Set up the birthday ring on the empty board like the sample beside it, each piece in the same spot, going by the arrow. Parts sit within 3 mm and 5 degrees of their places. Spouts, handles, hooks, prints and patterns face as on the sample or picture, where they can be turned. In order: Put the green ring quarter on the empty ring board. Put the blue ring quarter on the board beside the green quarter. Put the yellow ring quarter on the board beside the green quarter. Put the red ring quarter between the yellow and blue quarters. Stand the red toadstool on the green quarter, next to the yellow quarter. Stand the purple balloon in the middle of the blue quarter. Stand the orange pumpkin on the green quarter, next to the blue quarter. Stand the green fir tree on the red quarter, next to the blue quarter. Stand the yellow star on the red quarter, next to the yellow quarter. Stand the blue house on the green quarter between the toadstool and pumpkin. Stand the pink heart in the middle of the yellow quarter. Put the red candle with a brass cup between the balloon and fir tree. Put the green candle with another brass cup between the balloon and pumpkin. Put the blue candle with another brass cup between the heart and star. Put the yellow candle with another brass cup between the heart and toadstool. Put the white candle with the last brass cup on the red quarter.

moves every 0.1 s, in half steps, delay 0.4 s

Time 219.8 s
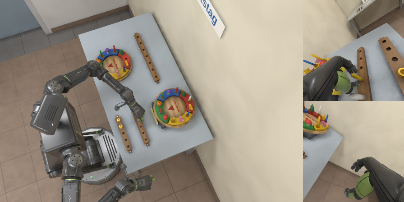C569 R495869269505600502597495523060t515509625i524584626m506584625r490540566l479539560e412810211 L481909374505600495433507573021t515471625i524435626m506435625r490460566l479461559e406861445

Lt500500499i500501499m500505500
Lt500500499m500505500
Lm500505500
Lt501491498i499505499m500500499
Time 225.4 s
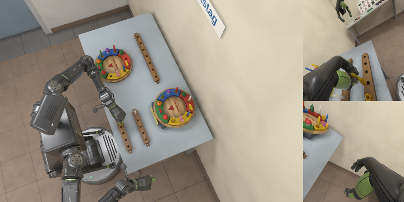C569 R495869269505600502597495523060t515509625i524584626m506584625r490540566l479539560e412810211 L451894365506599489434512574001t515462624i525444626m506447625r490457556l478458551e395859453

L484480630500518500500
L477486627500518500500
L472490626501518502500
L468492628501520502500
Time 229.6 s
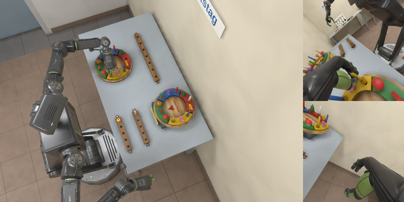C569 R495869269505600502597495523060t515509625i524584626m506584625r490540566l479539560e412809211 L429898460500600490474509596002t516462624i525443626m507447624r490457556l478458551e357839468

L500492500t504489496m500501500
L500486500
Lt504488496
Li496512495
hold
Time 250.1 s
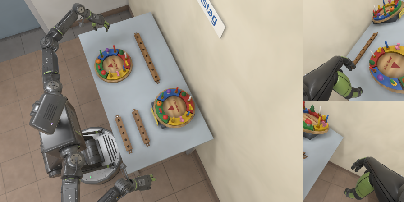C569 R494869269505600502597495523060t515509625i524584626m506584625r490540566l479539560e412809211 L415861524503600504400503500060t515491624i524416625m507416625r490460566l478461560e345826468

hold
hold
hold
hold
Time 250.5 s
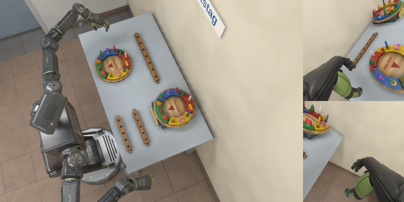C569 R495869269505600502597495523060t515509625i524584626m506584625r490540566l479539560e412809211 L416861524502600504400502501060t515491624i524416625m507416625r490460566l478461560e345826468

hold
hold
hold
hold
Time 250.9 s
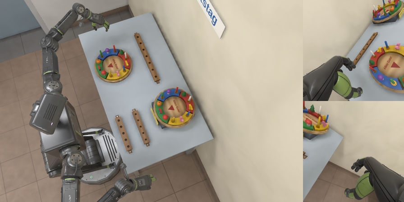C569 R495869269505600502597495523060t515509625i524584626m506584625r490540566l479539560e412809211 L416861524502600504400502501060t515491624i524416625m507416625r490460566l478461560e345826468

hold
hold
hold
hold
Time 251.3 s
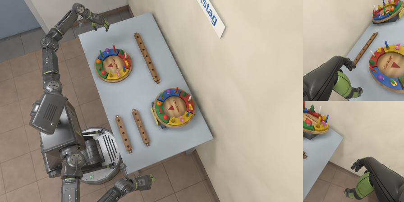C569 R495869269505600502597495523060t515509625i524584626m506584625r490540566l479539560e412809211 L416861524502600504400502500060t515491624i524416625m507416625r490460566l478461560e345826468

done
